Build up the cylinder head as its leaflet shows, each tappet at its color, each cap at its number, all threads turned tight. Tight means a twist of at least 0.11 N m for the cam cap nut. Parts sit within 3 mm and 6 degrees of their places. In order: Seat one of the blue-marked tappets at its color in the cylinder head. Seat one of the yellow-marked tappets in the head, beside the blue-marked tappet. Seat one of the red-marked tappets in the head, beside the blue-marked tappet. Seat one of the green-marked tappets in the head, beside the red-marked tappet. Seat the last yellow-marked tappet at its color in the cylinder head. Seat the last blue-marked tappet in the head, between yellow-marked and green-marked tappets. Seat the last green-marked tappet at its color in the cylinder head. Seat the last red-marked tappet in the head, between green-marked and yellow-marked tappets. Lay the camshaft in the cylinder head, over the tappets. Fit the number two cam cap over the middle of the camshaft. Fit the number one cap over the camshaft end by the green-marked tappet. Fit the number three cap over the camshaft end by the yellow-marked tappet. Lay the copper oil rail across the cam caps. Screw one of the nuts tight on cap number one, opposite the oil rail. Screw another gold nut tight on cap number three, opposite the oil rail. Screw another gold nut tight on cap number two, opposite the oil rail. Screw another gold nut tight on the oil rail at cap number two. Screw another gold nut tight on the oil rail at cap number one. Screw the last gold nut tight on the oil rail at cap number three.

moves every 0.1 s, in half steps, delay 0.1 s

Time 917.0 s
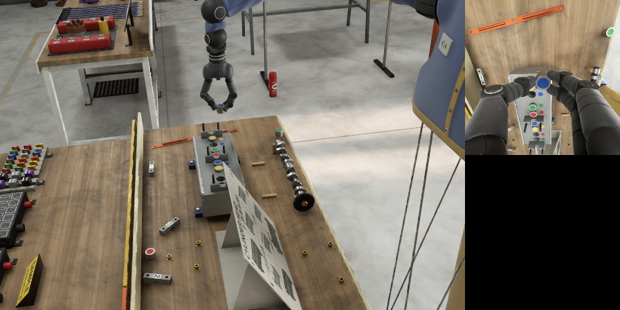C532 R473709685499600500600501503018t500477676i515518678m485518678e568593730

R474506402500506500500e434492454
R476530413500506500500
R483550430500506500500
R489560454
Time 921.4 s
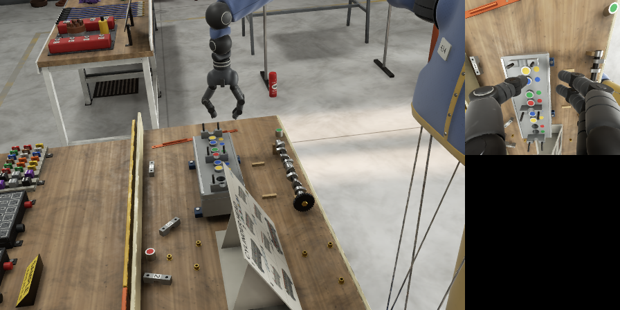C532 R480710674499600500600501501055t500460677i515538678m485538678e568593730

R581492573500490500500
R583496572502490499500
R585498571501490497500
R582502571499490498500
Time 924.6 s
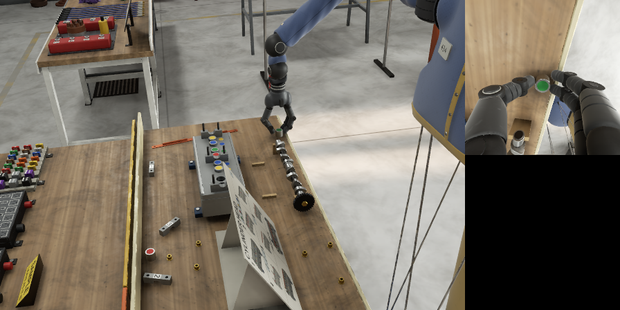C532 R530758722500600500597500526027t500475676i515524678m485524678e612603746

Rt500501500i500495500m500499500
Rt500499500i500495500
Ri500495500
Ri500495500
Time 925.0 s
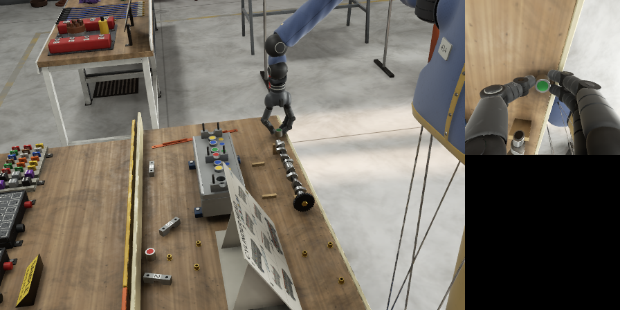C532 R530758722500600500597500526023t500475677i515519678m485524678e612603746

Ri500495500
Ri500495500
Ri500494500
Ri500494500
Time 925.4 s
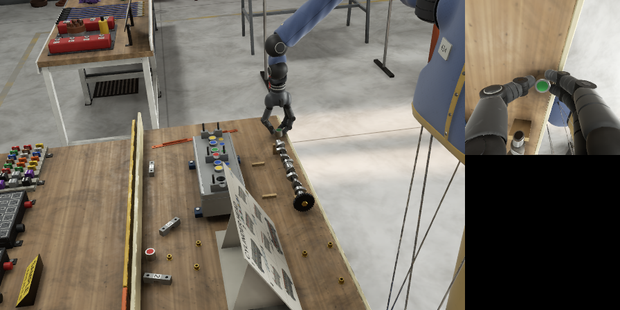C532 R530758722500600500597500526021t500475677i515513678m485524678e612603746

Rt500501500i500498500
Rt500506498i500497498m500495499
Rt500510497i500496497m500493498
Ri500495497m500493498
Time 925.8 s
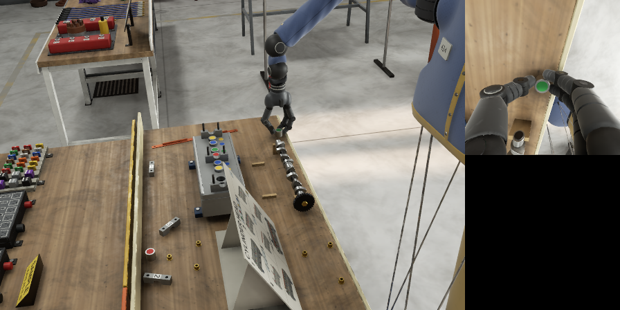C532 R530758722500600500597500526017t500476676i515509678m485523678e612603746

Rt500510497i500495498m500492497
R502492496t500511496i500495498m500490497
R502472496t500510496
R501446497t500511496m500488496
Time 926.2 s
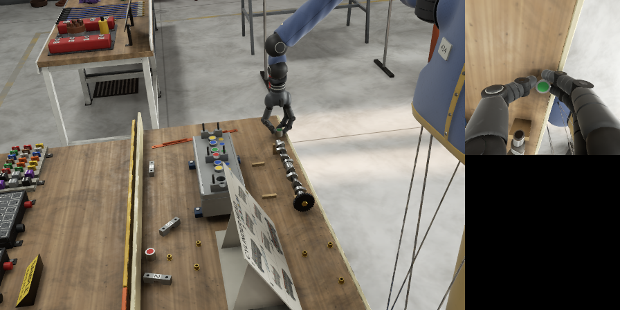C532 R530757721500600500597500526014t500479676i515507676m485523678e612603746

R498420489
R495402477i500495498m500487495
R485398459t500513495i500494498m500485495
R476404444t500514494i500493497m500484494
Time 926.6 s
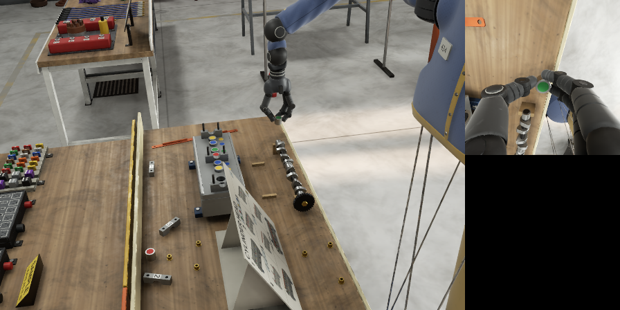C532 R529740719499600500597501526013t500479676i515507676m485523678e621603748

R467418428501498497500t500515494m500483494
R463432417i500494498
R458446406
R457456401
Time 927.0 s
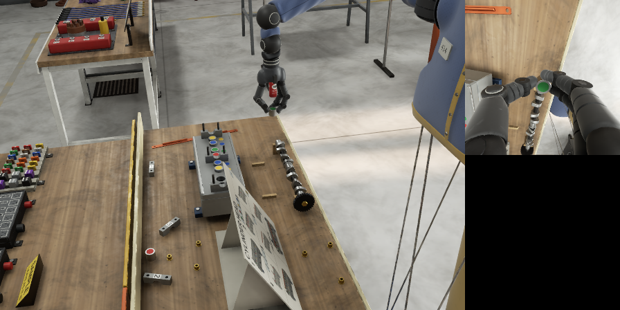C532 R522723703500600500596500527012t500479675i515505676m485523678e615601747

R458468399500498500500
R459476398
R457482397
R454486396
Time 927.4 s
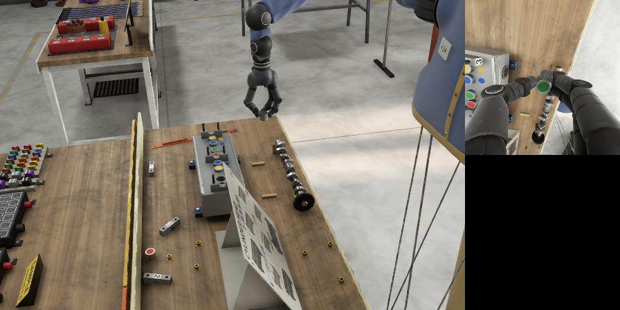C532 R512718681500600501596500528012t500479675i515505676m485523678e597599743

R456490395t500513496i500498499m500484495
R457494397498498501500t500510497i500499500m500486496
R456496395i500499500
R457496397t500511496m500485495
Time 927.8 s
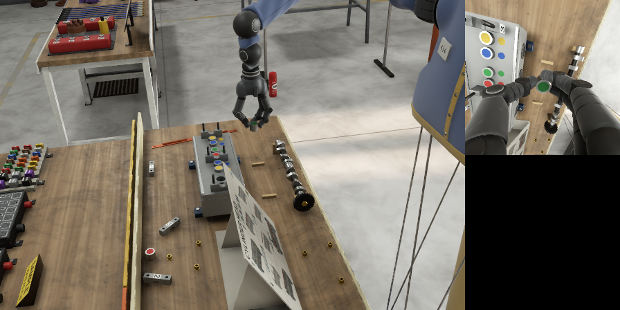C532 R502717659500600500596500528013t500479676i515506677m485523678e575598734

R457496397500498500500t500510496i500499499m500486495e405488443
R456496395e405484438
R456496395t500511496m500485495e411492436
R459500398t500510496i500499500e417504432
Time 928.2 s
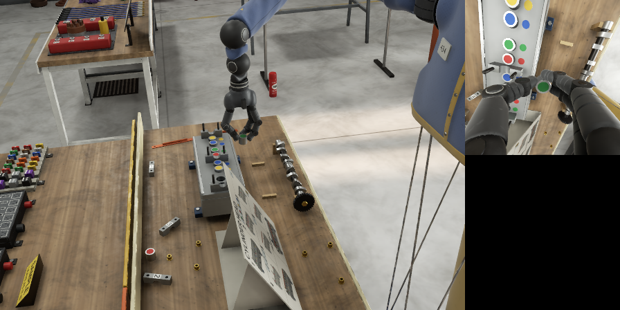C532 R491717637500600500596500529013t500479676i515506676m485523678e553596721

R459500398e421506430
R457502397498498501500e425506425
R454504396e427504421
R456510400t500511496m500485494
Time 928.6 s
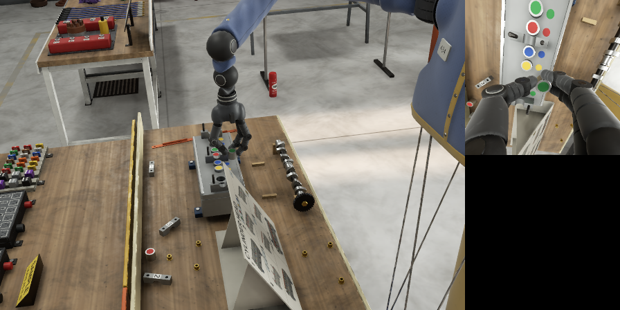C532 R482718615500600500595500530013t500479676i515506677m485523678e535597704

R465520413t500512495i500497499m500483494
R474530431t500511496i500499499m500485494
R488538463t500512495i500498499m500483494
R498536489t500514494i500497498m500482493
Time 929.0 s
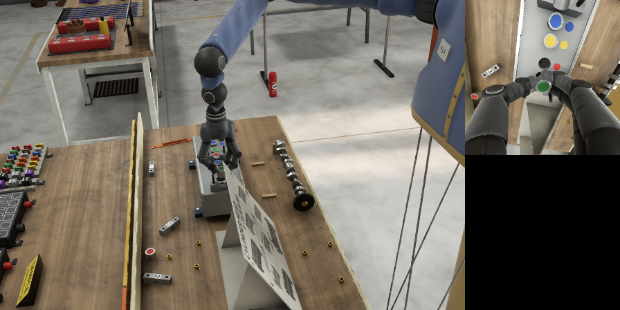C532 R474724597500600500595500530013t500479676i515506677m485523678e522600688

R504522502t500515494i500496499m500481493
Rt500512496i500498500m500483494
Rt500510496i500499500m500484494
Ri500501500m500485494
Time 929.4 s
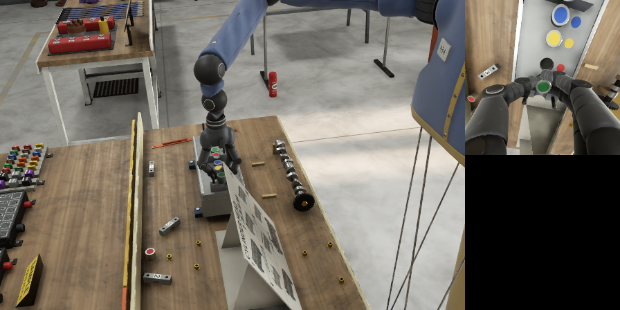C532 R474728598500600500595500530012t500479676i515506677m485523678e521603686

Rt500510496
R503498498
hold
hold
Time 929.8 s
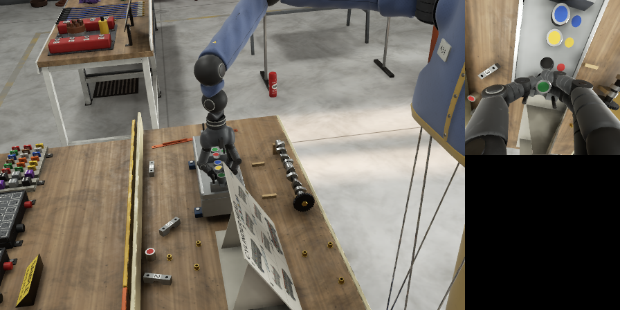C532 R474728597500600500595500530013t500479676i515506677m485523678e521603686

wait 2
R502498499
R502500499502500499500
R502504499501500497500
R503504498
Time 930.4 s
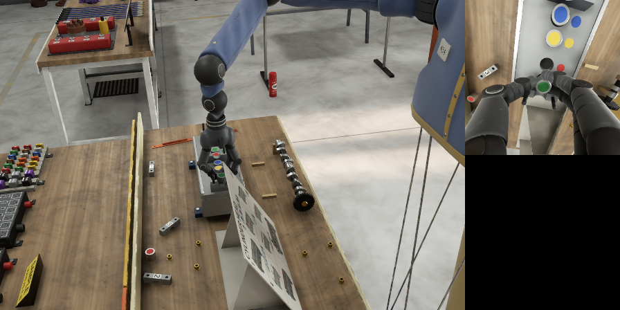C532 R474728598500600500595500530013t500479676i515506677m485523678e521603686

R503504498
R503504498
R503506498
R502506499
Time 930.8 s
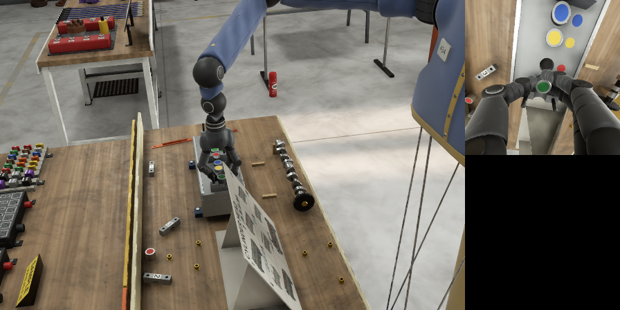C532 R474730597501600500595499530013t500479676i515506677m485523678e520604686

R502504499
R502502499
R502502499
R502500499
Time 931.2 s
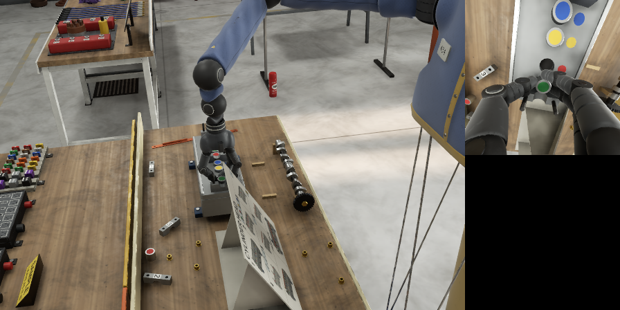C532 R474732597501600500595499530013t500479676i515506677m485523678e520605685

R502500499
hold
hold
hold
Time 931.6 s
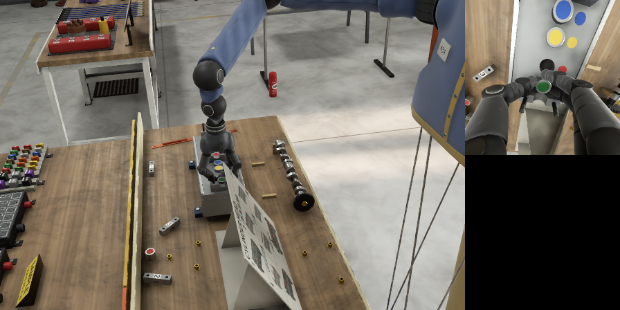C532 R474733597501600500595499530013t500479676i515506677m485523678e520605685

R503494498t500505498m500492497
R503492498t500499500m500499500
R502492499t500499500i500502500m500501500
R502492499t500498500i500503500m500502500
Rt500497500i500505500m500504500
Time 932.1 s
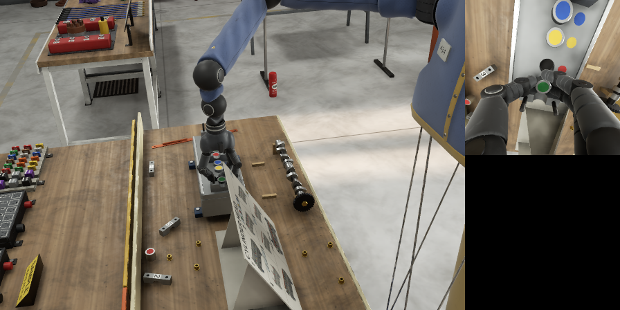C532 R474732597501600500595499530015t500478676i515507677m485525678e520605686

Rt500492500i500513501m500508500
Ri500519501m500507500
Ri500517501m500502500
Rm500498500
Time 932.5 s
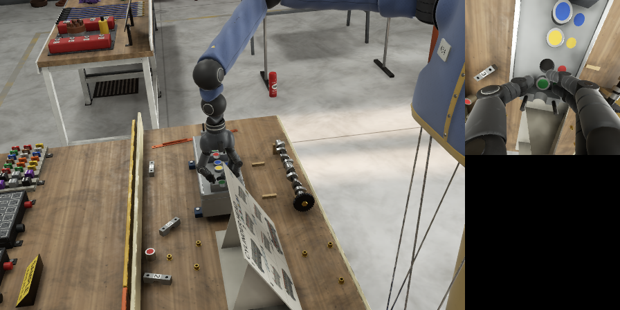C532 R474732598501600500595499530032t500471676i515519677m485532678e520605686

R503492498t500496501i500508501m500501500e499496498
R503472498t500491501i500511501m500507500e501486502
R502448496i500509500e502474506
R498422494t500494500e501460504
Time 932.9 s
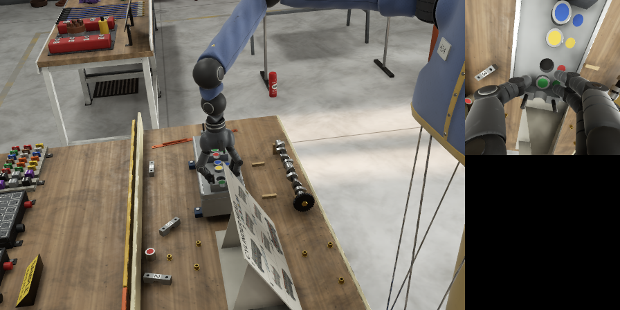C532 R474729597501600500595499530044t500466677i515532678m485533678e521603686

R491404487501500502500
R473396470i500501500
R462414453500502500500e475458459
R443430435500516500500e462440431
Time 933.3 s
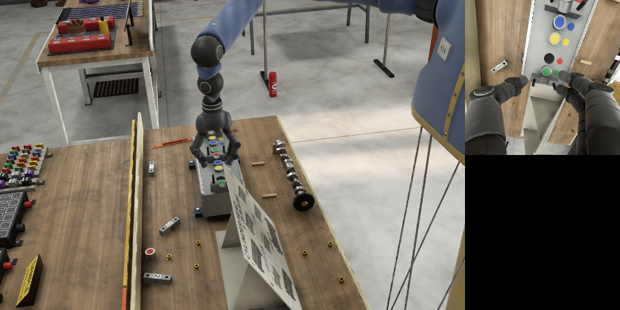C532 R471711595500600500595500530055t500460677i515538678m485538678e520594685

R433450427502532499500e455418405
R428466423500548500500e457426397
R429476424501562502500e462464405
R436488432501568502500e465488410
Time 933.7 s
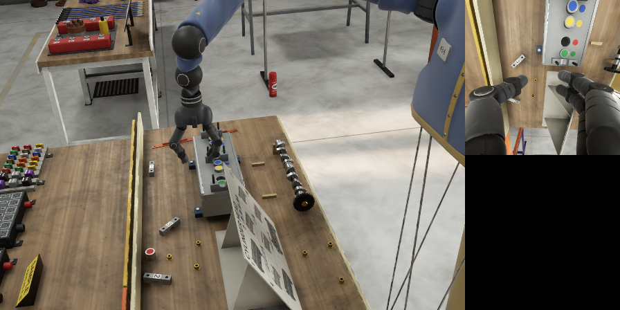C532 R457700580501600500600499508056t500460677i515538678m485538678e511578666

R438496435499568503500e468494411
R440498437499568503500e471508416
R442504437499568503500
R445514438499568503500
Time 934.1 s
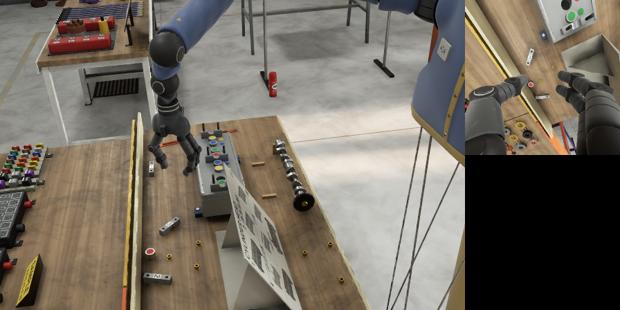C532 R442699566501600500591499458056t500460677i515538678m485538678e504576647

R447528441501568502500
R448544443501568502500
R451560444499566503500e482556407
R458580454499560503500e486552413
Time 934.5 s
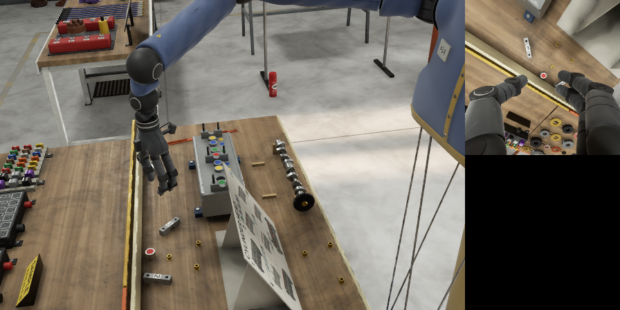C532 R430705553501600500558500419056t500460677i515538678m485538678e499586630

R466590463499550503500e489568421
R475600473499530503500e495584434
R484604479e501584442
R492600488501502504500e505580456
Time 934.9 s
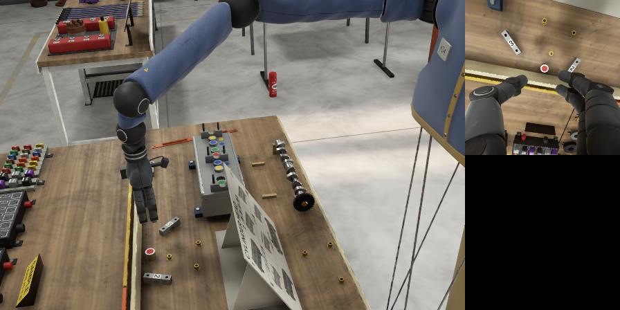C532 R421724544501600500525499403056t500460677i515538678m485538678e497599613

R498586494e503578465
R502566499e504564473
R504546499e505542478
R503520501e502524484
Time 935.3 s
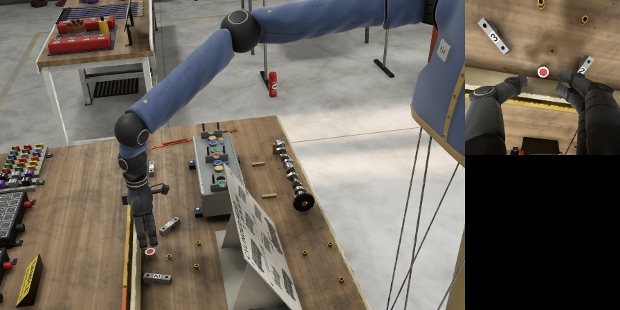C532 R420744542501600500524500403056t500460677i515538678m485538678e498614606

R504506499
hold
hold
hold
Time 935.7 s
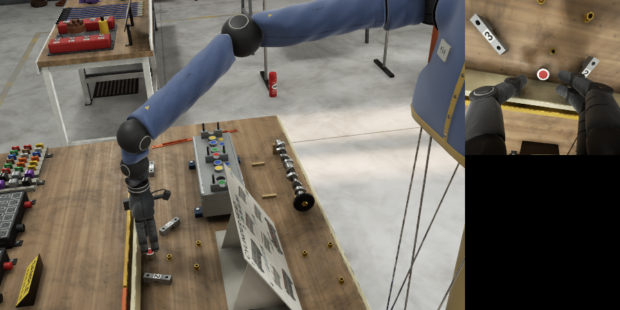C532 R420747542500600500525500403056t500460677i515538678m485538678e498615606

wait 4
R503498501
hold
hold
hold
R504514499t500505500i500495500m500495500
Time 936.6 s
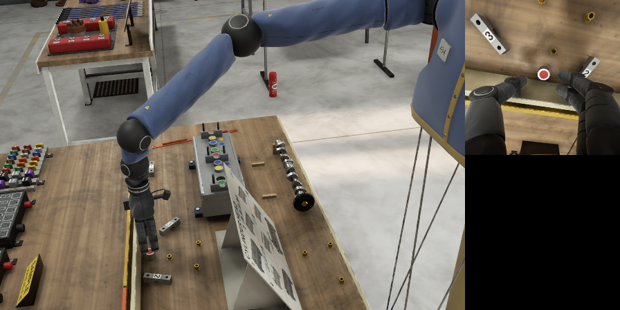C532 R420747542500600500525500403056t500460677i515538678m485538678e498616606

R504530499
R503538498t500505500i500495500m500495500
R502534499500500500500t500506500i500495500m500495500
R503526498t500506500i500495500m500495500
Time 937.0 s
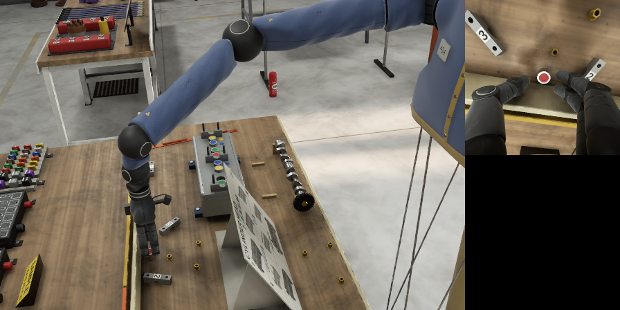C532 R420753543500600500525500403047t500464677i515534678m485534678e499620604

R503514498t500506500i500495500m500495500
R504508499t500506500i500495500m500495500
R504504499t500506500i500495500m500495500
R504500499t500506500i500495500m500495500
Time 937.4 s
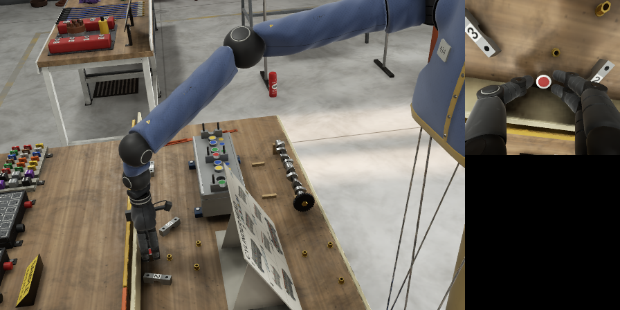C532 R420757542500600500525500403033t500472677i515528678m485528678e499623602

Rt500506500i500495500m500495500
Rt500506500i500495500m500495500
Rt500501500i500495500m500495500
Rt500504498i500498499m500497499
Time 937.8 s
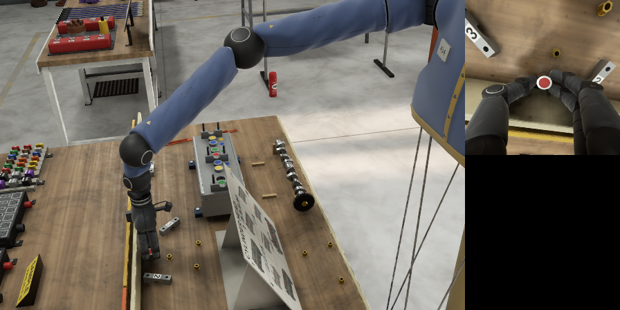C532 R420758542500600500525500403022t500478677i515522678m485523679e500623602

Rt500510496i500494497m500493497
Rt500517493i500490496m500489496
Rt500518493i500487496m500486495
hold
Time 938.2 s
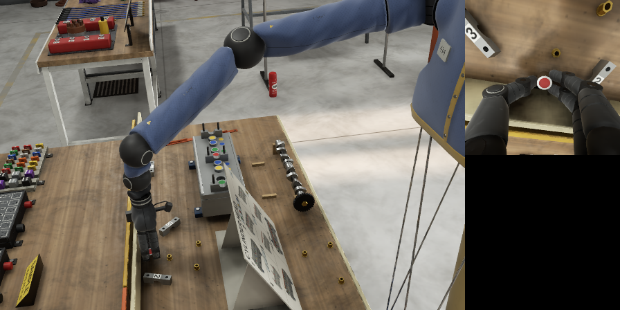C532 R420758542500600500525500403019t500480676i515521678m485522678e500623602

hold
R502472499500496500500
R504446499500492500500
R507416503500484500500
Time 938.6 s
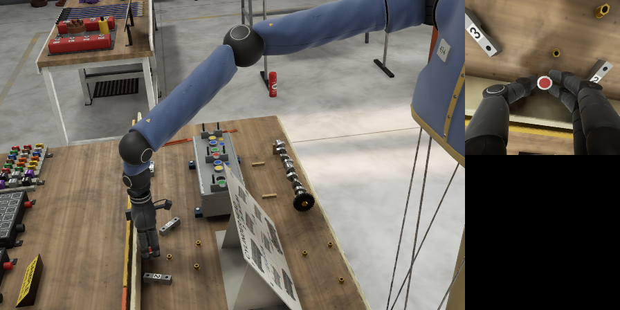C532 R420754542500600500527500404018t500480676i515521678m485522678e499622603

R509398506500476500500e489432524
R513388513500468500500e491416530
R521388517502462499500
R527392530502456499500
